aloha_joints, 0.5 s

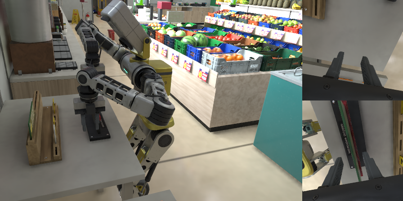R joints 128 10 -97 109 -54 79 3, 286 31 209, 0 0 -100, 100 1 0, 43. L joints 93 80 -73 118 -80 108 -50, 345 352 173, 0 0 -100, -100 -1 0, 38. Torso joints 387. Base. Camera 434 1221 677, -33 -85 -41, -94 34 5
[1.632, 1.388, -1.277, 2.053, -1.392, 1.878, -0.869, 0.34, 2.231, 0.173, -1.695, 1.902, -0.947, 1.382, 0.045, 0.39, 0.387, 0.000, 0.000, 0.000]

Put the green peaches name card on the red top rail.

[1.632, 1.388, -1.276, 2.051, -1.392, 1.878, -0.871, 0.34, 2.315, 0.397, -1.598, 2.000, -0.840, 1.529, -0.002, 0.75, 0.387, 0.000, 0.000, 0.000]
